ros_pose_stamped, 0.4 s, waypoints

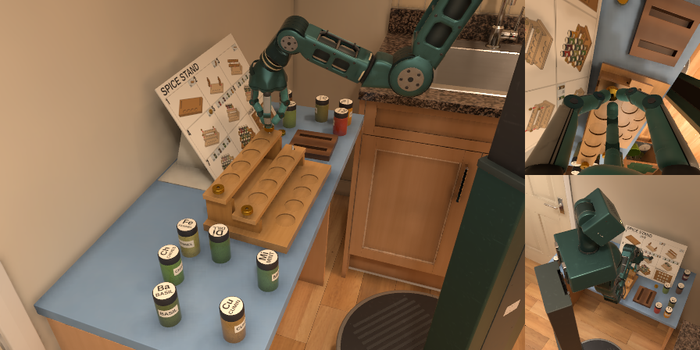R 400 306 137, 0 0 -100, -90 -44 0, 11, tips 0 -12 153, 13 8 153, -13 7 152. Base. Camera -497 797 680, 73 -38 -57, -48 -88 -3
pose: {position: {x: 0.3998, y: 0.3057, z: 0.1367}, orientation: {x: 0.848, y: -0.530, z: 0.003, w: 0.000}}
gripper: {position: 0.0114}
thumb: {thumb_x: 0.0000, thumb_y: -0.0122, thumb_z: 0.1528}
index: {index_x: 0.0132, index_y: 0.0076, index_z: 0.1530}
middle: {middle_x: -0.0126, middle_y: 0.0073, middle_z: 0.1522}
base: {forward: 0.0000, left: 0.0000, turn_left: 0.000}

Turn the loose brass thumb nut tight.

pose: {position: {x: 0.3998, y: 0.3057, z: 0.1314}, orientation: {x: 0.847, y: -0.532, z: 0.002, w: 0.000}}
gripper: {position: 0.0088}
thumb: {thumb_x: 0.0000, thumb_y: -0.0123, thumb_z: 0.1523}
index: {index_x: 0.0108, index_y: 0.0065, index_z: 0.1524}
middle: {middle_x: -0.0105, middle_y: 0.0068, middle_z: 0.1521}
base: {forward: 0.0002, left: 0.0000, turn_left: 0.000}
